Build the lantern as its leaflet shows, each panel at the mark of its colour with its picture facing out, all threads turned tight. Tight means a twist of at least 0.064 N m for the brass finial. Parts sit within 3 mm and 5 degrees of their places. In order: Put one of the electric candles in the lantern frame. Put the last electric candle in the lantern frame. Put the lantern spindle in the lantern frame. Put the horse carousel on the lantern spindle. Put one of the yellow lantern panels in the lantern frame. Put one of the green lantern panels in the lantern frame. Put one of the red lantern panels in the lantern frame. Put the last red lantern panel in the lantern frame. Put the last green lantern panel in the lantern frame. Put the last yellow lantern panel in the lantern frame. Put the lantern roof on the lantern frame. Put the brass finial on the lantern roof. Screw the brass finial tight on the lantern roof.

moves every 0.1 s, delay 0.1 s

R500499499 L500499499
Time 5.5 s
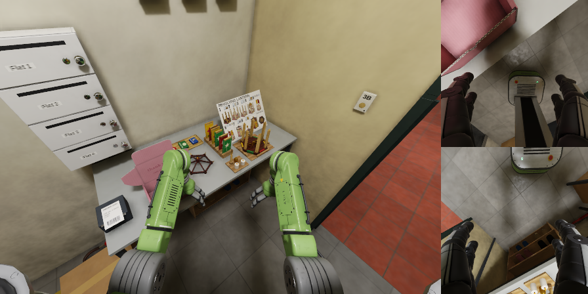C541 R553663343500600500400500501126t518426647i518574647m482574647r482426647e550617267 L462663345500600500600500499126t518574647i518426647m482426647r482574647e454616270

R500496499 L500497499
R500490499e500491501 L500490499e500491501
R500482499e500483501 L500482499e500483501
R500478499e500479501 L500478499e500479501
R500480498e500480501 L500480498e500480501
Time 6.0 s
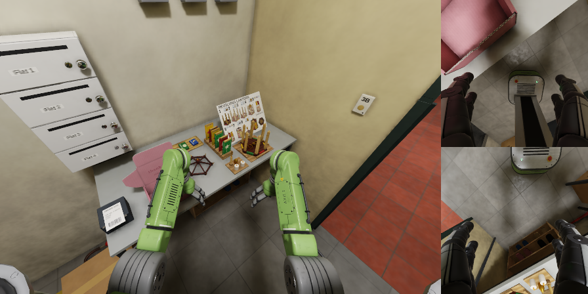C541 R553662343500600500400500501126t518426647i518574647m482574647r482426647e550617267 L462662345500600500600500499126t518574647i518426647m482426647r482574647e454617270

R500486498e500484500 L500485498e500484500
R500493499
hold
hold
hold
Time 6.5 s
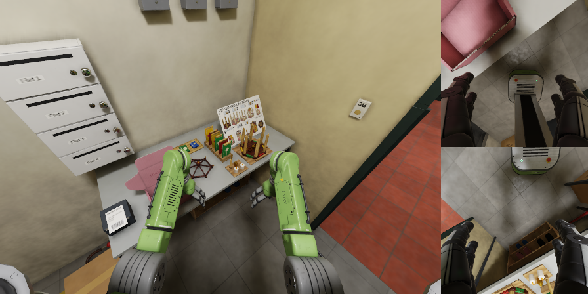C541 R553663343500600500400500501126t518426647i518574647m482574647r482426647e550616267 L462663345500600500600500499126t518574647i518426647m482426647r482574647e454616270

hold
R497493493503500500500t500503500i500497500m500497500r500503500 L503498496500495500500t500497500i500504500m500504500r500496500
R494486487506500500500t500509500i500491500m500491500r500509500 L508497492500488500500t500491500i500509500m500509500r500491500
R491479480508500500500t500512500i500488500m500488500r500512500 L514495487500481500500t500488500i500512500m500512500r500488500
R490475476510500500500t500510500i500489500m500489500r500511500 L518495483500475500500t500490500i500511500m500511500r500489500
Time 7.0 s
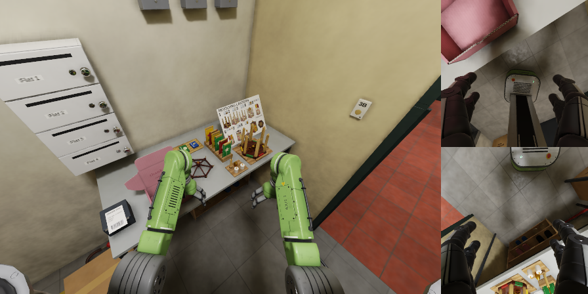C541 R551659339500600506400500501119t518433647i518567647m482567647r482433647e550617262 L465662342500600500599500511119t518568647i518433647m482433647r482567647e454616268

R492479480509500500500t500507500i500489500m500489500r500511500 L521495481500471500500t500493500i500511500m500511500r500489500
R494486486505500500500t500505500i500489500m500489500r500511500 L523494481500469500500t500494500i500511500m500511500r500489500
R497493494502500500500t500505500i500489500m500489500r500511500 L524495482500469500500t500495500i500511500m500511500r500489500
Rt500506500i500489500m500489500r500511500 L523496482500469500500t500494500i500511500m500511500r500489500e503501490
R500500500t500507500i500489500m500489500r500511500 L523495482499469499500t500493500i500511500m500511500r500489500e503499490
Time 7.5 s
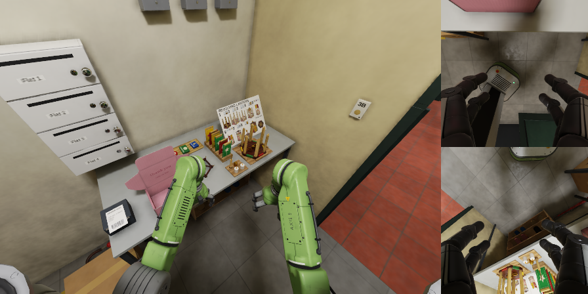C541 R548651333500598518400500502090t518444647i518550647m482550647r482450647e549618251 L477660334500600501578500563090t518555647i518450647m482450647r482550647e456619263

Rt500508500i500489500m500489500r500511500 L523494481499469499500t500492500i500511500m500511500r500489500e503501492
Rt500509500i500489500m500489500r500511500 L523494480500468500500t500491500i500512500m500512500r500488500e503500492
Rt500509500i500488500m500488500r500512500 L523494480500468500500t500491500i500512500m500512500r500488500e503500493
Rt500509500i500488500m500488500r500512500 L523495480500469499500t500491500i500512500m500512500r500488500e503499494
Rt500509500i500487500m500487500r500513500 L522495481499469499500t500491500i500512500m500512500r500488500e503499495
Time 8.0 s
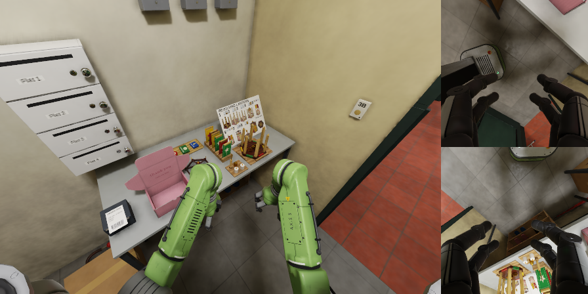C541 R548651333500598517400500502060t518457647i518533647m482533647r482467647e549617250 L490657323500600501528499596059t518542647i518467647m482467647r482533647e458620258

Rt500512499i500494499m500494499r500506499 L521495482499470499500t500488500i500511500m500511500r500489500e503499497
Rt500512499i500494499m500494499r500506499 L519496484499473500500t500488500i500506500m500506500r500494500e503498497
Rt500512500i500496500m500496500r500504500 L514496488500480500500t500487500i500504500m500504500r500496500e503498498
Rt500502500i500494499m500494499r500506499 L509497492500487500500t500497499i500506498m500506498r500494498
Rt500510497i500480494m500480494r500520494 L504499495t500489496i500518493m500518493r500482493
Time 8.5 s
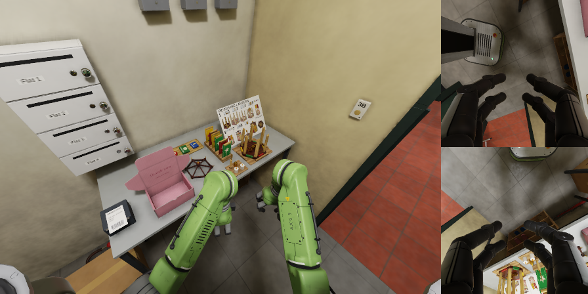C541 R548651333500598517400500502032t518475647i518522647m482522647r482478647e549618250 L500655315500600501480499598030t518525647i518479647m482479647r482521647e459619255

Rt500504500i500499500m500499500r500501500 Lt500496500i500501500m500501500r500499500
Rt500507498i500493498m500493498r500507498 L500499499500500499500t500492498i500506498m500506498r500494498
Rt500499502i500510503m500510503r500490503 Lt500501501i500491503m500491503r500509503
Rt500499501i500507502m500507502r500493502 L499499499500500500500t500501501
hold
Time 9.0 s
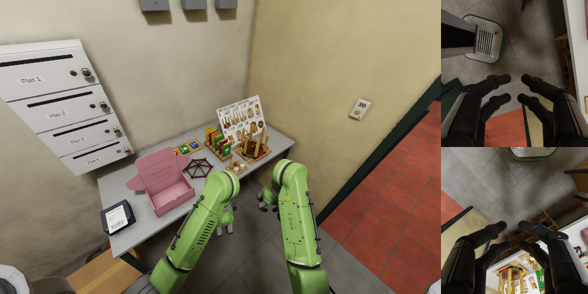C541 R548651333500598517400500502020t518480646i518516645m482516645r482484645e549618250 L501655315500600500477500597018t518518645i518485645m482485645r482515645e460620255

Lt500501501i500497501m500497501r500503501
L500500499
hold
hold
R499499498
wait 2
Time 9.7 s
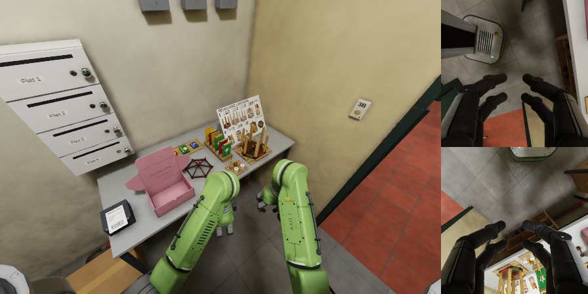C541 R548651333500598517400500502026t518479646i518521647m482521647r482479647e549618250 L501655315500600500477500597024t518520647i518480646m482480646r482520646e460620255

hold
B501499501
B505496503
B512491506
B518486509
B524481512
